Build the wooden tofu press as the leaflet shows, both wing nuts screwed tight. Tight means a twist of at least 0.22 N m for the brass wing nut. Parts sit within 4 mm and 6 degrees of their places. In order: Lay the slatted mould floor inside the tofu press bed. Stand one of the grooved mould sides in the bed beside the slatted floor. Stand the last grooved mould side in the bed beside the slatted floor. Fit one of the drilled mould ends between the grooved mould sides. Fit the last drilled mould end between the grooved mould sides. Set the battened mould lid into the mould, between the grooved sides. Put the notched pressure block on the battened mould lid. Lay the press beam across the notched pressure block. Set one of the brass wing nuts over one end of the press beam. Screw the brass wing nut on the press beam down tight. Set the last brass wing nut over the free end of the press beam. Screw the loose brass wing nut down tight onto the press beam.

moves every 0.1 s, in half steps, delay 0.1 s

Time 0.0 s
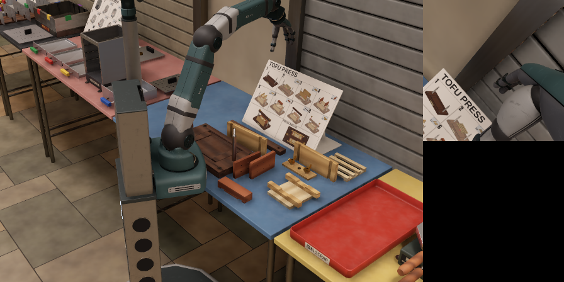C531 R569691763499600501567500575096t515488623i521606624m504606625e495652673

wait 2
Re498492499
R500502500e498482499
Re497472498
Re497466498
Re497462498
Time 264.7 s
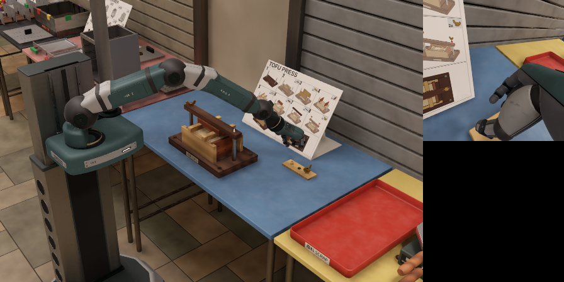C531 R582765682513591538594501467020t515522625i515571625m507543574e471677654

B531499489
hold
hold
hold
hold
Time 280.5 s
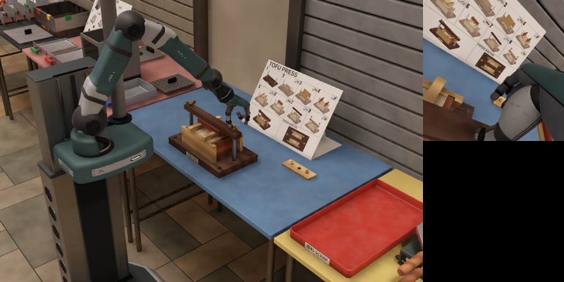C531 R525742692500600500592500538035t512511624i515579626m506544574e435633651

R545500483500506500500t504504500
R532500464500508500500t502506500
R517500453500510500500t500507500
R495500452500508500500t497507500
R477500456500506500500
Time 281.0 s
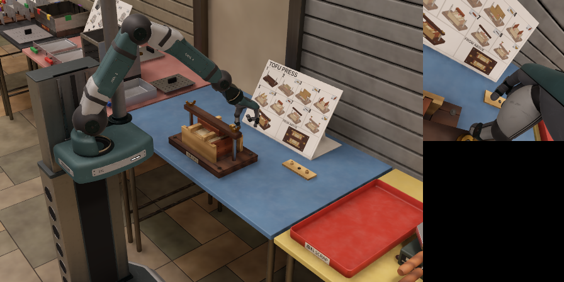C531 R532742685500600500595500531029t521517624i515579626m506544574e439635650

R460502473t493501500
R451502492500498500500
R463500517498492499500t496496500
R476500532500490500500t499495500
R490502527t500494500
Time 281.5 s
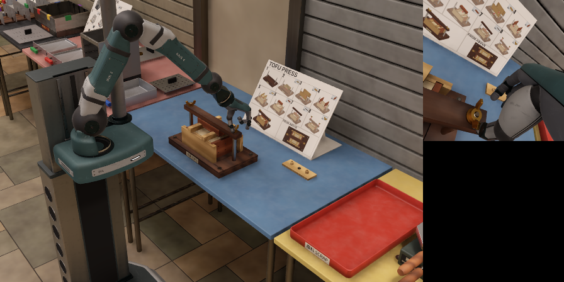C531 R524742683500600500594500533027t512519624i515579626m506544574e434632648

Rt502495500
R498500503t504496500
R499500502500500500500t505498501
Rt505499501
R501498506t505500501
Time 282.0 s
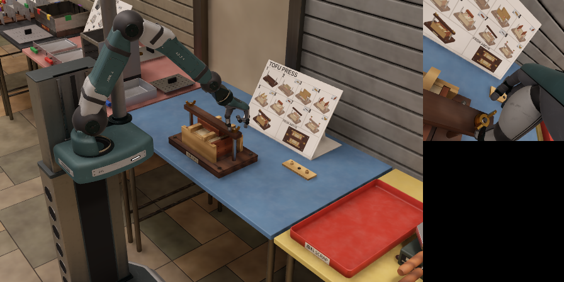C531 R523742686500600500594500535033t513513624i515579626m506544574e434632649

R500498510500498500500t505500500
R502500511t505501500
R502500511500498500500
R503500510t504502500
R505500511t504503500
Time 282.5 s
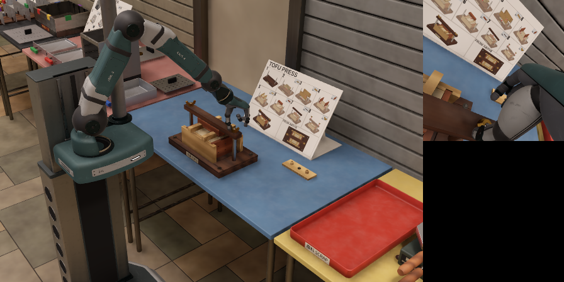C531 R523742689500600500593500536034t515513624i515579626m506544574e434633650

R507500510t503504500
R509500509500498500500
R508500506t502505500
R511498505
R514498505t501507500
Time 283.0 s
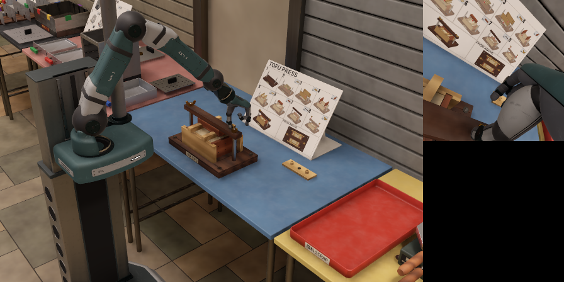C531 R524742690500600500593500537035t516511625i515579626m506544574e436634651

R515500503t501509499
R516500502501502498500t501512499
R500500500500500500500t501515499
Rt500517499
Rt500518499
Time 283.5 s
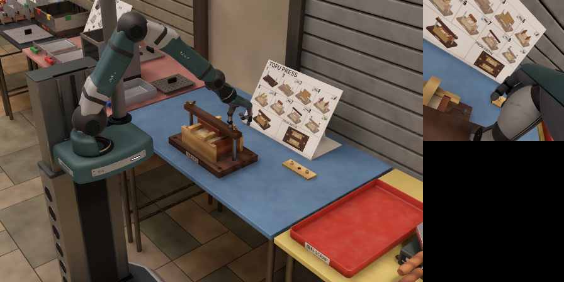C531 R525742691499600499593501537037t516509624i515579626m506544574e437634652

Rt501516499
Rt501516498
Rt500517498
Rt500517498
R510500503t500517498
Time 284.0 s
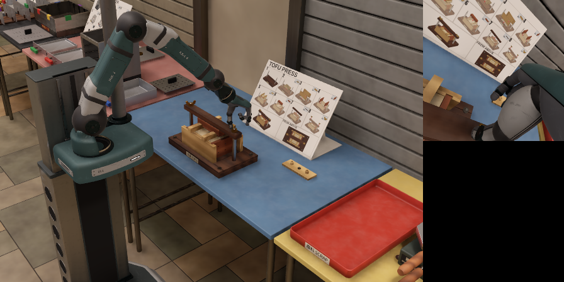C531 R525742691499600499593501538034t516512624i515579626m506544574e436634651

R516500505t500518498
R520498503
R522498501t500519498
R521500498t499520497
R520500497501502498500
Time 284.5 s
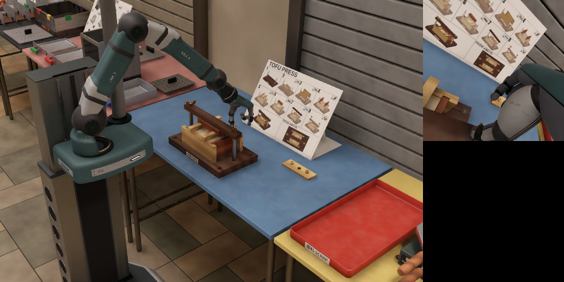C531 R527742691499600499593501537035t518511625i515579626m506544574e438635652

R517498497t496522497
hold
Rt493524496
hold
Rt492525496
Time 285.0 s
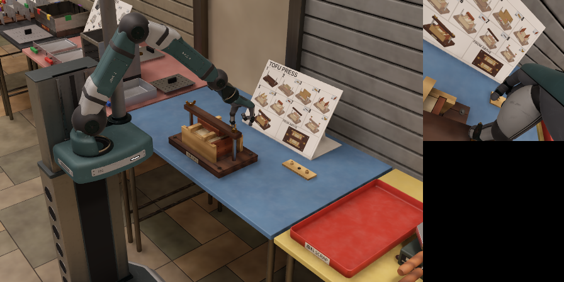C531 R528742690499600499593501536035t520511625i515579626m506544574e438635652

R513500502t491526495
R516500499
R520498497t490526495
R522498494500500497500t489526495
R523498492501502498500t487527494
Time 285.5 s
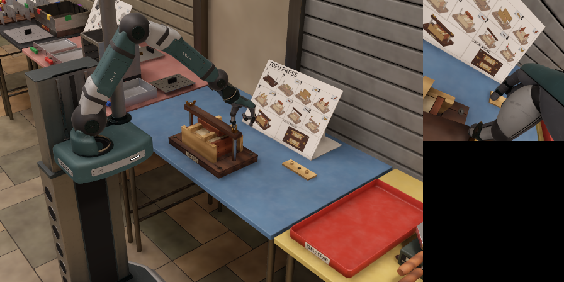C531 R528742690499600499593501536034t521513625i515579626m506544574e439635652

R521498491t485528494
R521498491500500497500t483528494
R520498493t482529494
R518498493t479530493
Rt477530493
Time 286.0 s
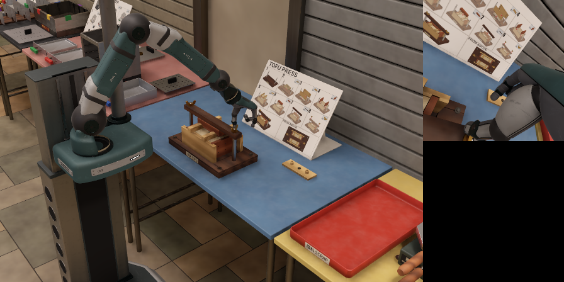C531 R530742688499600500594501533034t529512624i515579626m506544574e440636651

Rt475531493
Rt475531492
R517498497t474532492
R518498496500498497500
R518498496t469533491
R519498494t472532492
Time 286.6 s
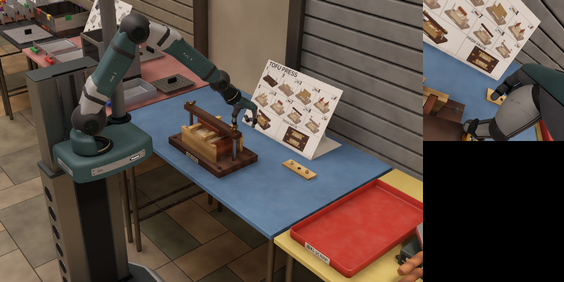C531 R530742687499600500595501531034t531513624i515579626m506544574e440636651

R519498494t468533491
R519498494500496497500t471532492
R518498496t467533491
Rt470533492
Rt466534491
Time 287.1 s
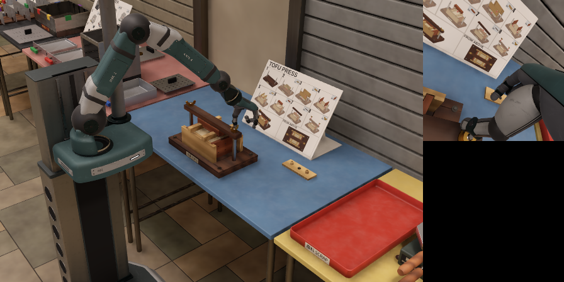C531 R531743686498600501595501530034t535512623i515579626m506544574e440636650

hold
hold
R513498502t466534491
R510498507
R506498512497490498500t466534491
R503498512t470532492
